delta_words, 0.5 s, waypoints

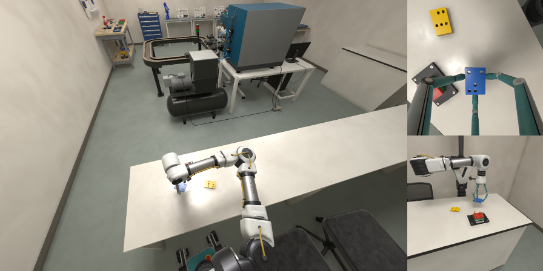R -152 862 318, 1 100 0, -77 0 -63, 55, tips 0 -33 199, 29 17 200, -29 17 199. Camera 945, 0 76 65, 100 0 0

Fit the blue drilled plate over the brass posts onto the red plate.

R right 8 up 15 away 133 ccw 31 close 15t500509498i488493497m511494497
